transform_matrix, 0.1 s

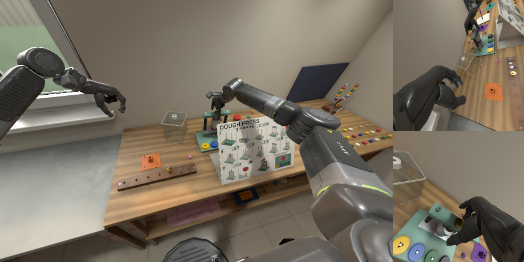R 666 -296 189, 0 1 -100, 100 1 0, 59, tips 14 -2 126, 17 101 125, 6 44 83, -10 41 62, -21 40 54. L 591 175 331, 0 0 -100, -58 82 0, 27, tips 15 -26 125, 24 -68 125, 6 -68 125, -10 -40 66, -21 -39 59. Base. Head -15 42. Camera 84 -22 633, 71 -19 -68, -26 -97 0
right matrix: -0.007 1.000 0.001 0.666 1.000 0.007 0.009 -0.296 0.009 0.001 -1.000 0.189; gripper: 0.059; thumb: 0.014 -0.002 0.126; index: 0.017 0.101 0.125; middle: 0.006 0.044 0.083; ring: -0.010 0.041 0.062; little: -0.021 0.040 0.054
left matrix: -0.817 -0.577 -0.004 0.591 -0.577 0.817 -0.003 0.175 0.004 0.000 -1.000 0.331; gripper: 0.027; thumb: 0.015 -0.026 0.125; index: 0.024 -0.068 0.125; middle: 0.006 -0.068 0.125; ring: -0.010 -0.040 0.066; little: -0.021 -0.039 0.059
base: 0.000 0.000 0.000
head: -0.261 0.734

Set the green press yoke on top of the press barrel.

right matrix: -0.005 1.000 0.006 0.660 1.000 0.005 0.008 -0.298 0.008 0.006 -1.000 0.192; gripper: 0.069; thumb: 0.015 -0.013 0.123; index: 0.015 0.105 0.124; middle: 0.006 0.043 0.075; ring: -0.010 0.040 0.063; little: -0.021 0.039 0.059
left matrix: -0.817 -0.576 0.001 0.586 -0.576 0.817 -0.003 0.176 0.001 -0.003 -1.000 0.334; index: 0.024 -0.067 0.125; little: -0.022 -0.039 0.059
base: -0.001 0.000 -0.001
